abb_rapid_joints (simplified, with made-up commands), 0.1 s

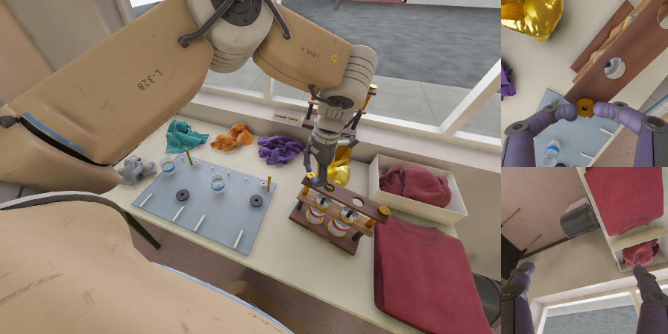R joints -25 133 37 103 -67 16 61, 461 -432 370, 40 -10 -91, 26 97 0, 126, tips 0 -74 146, 0 74 147. L joints 117 -5 -133 71 -53 36 -147, 471 108 200, 0 0 -100, -71 -70 -1, 18, tips 0 18 129, 0 -16 130. Torso joints 436. Base. Head 36 48. Camera 92 45 625, 54 39 -74, 59 -81 0
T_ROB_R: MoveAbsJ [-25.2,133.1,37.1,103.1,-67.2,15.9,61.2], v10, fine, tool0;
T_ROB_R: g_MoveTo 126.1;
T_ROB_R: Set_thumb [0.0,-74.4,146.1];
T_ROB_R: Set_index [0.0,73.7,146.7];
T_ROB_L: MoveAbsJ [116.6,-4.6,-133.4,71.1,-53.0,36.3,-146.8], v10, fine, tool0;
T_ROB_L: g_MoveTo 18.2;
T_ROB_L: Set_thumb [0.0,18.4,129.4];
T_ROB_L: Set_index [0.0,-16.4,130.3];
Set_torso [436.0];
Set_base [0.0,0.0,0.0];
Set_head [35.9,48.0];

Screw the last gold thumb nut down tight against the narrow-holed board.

T_ROB_R: Set_index [0.0,73.6,146.8];
T_ROB_L: MoveAbsJ [117.7,-5.1,-135.7,72.1,-49.8,37.4,-155.7], v100, fine, tool0;
T_ROB_L: g_MoveTo 3.7;
T_ROB_L: Set_thumb [0.0,19.4,129.4];
T_ROB_L: Set_index [0.0,-15.4,130.3];
Set_base [-0.1,0.1,0.0];
Set_head [35.8,48.0];
